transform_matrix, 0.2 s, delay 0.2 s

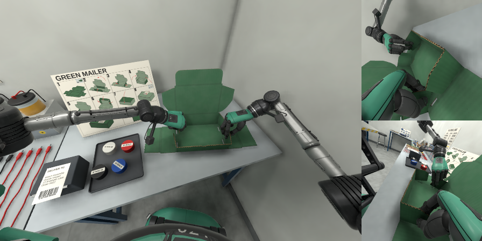R 472 -151 48, -27 18 -95, -4 98 20, 0, tips 13 40 122, 23 52 126, 5 52 124, -10 40 59, -16 32 78. L 491 84 38, 42 4 -91, -9 100 0, 0, tips 17 -41 122, 23 -54 126, 6 -50 123, -10 -43 56, -22 -42 51. Base. Head 8 42. Camera 124 11 510, 66 10 -74, 14 -99 -2
right matrix: -0.962 -0.044 -0.269 0.472 -0.095 0.979 0.178 -0.151 0.256 0.197 -0.946 0.048; gripper: 0.000; thumb: 0.013 0.040 0.122; index: 0.023 0.052 0.126; middle: 0.005 0.052 0.124; ring: -0.010 0.040 0.059; little: -0.016 0.032 0.078
left matrix: -0.902 -0.094 0.421 0.491 -0.086 0.996 0.038 0.084 -0.422 -0.002 -0.906 0.038; gripper: 0.000; thumb: 0.017 -0.041 0.122; index: 0.023 -0.054 0.126; middle: 0.006 -0.050 0.123; ring: -0.010 -0.043 0.056; little: -0.022 -0.042 0.051
base: 0.000 0.000 0.000
head: 0.140 0.734

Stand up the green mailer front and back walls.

right matrix: -0.959 -0.061 -0.275 0.472 -0.109 0.980 0.165 -0.151 0.260 0.188 -0.947 0.035; thumb: 0.020 0.071 0.105; index: 0.018 0.030 0.116; middle: 0.005 0.036 0.115; ring: -0.010 0.040 0.060; little: -0.019 0.037 0.083
left matrix: -0.902 -0.138 0.410 0.491 -0.122 0.990 0.063 0.088 -0.415 0.006 -0.910 0.032; thumb: 0.020 -0.073 0.104; index: 0.018 -0.031 0.115; middle: 0.004 -0.035 0.114; ring: -0.011 -0.043 0.056; little: -0.021 -0.041 0.052
